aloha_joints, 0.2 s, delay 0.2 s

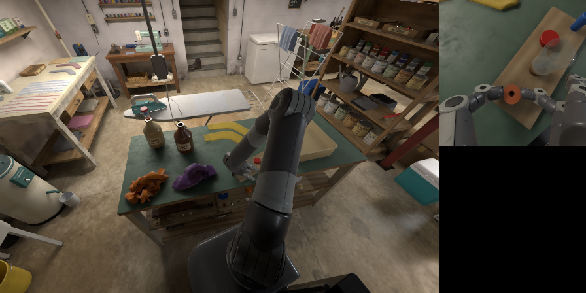R joints 47 52 28 126 63 -45 63, 529 -241 29, 33 -38 -86, -75 -66 0, 26, tips 0 -28 157, 30 110 169, 0 22 159, -30 110 169. Torso joints 849. Camera 13 124 898, 63 -28 -73, -40 -92 0
[0.815, 0.904, 0.494, 2.191, 1.100, -0.779, 1.107, 0.17, 0.000, -0.028, 0.157, 0.030, 0.110, 0.169, 0.000, 0.022, 0.159, -0.030, 0.110, 0.169, 0.849]

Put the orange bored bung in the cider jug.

[0.809, 0.807, 0.496, 2.221, 1.164, -0.718, 1.043, 0.08, 0.000, -0.022, 0.154, 0.030, 0.100, 0.174, 0.000, 0.012, 0.155, -0.030, 0.100, 0.174, 0.849]
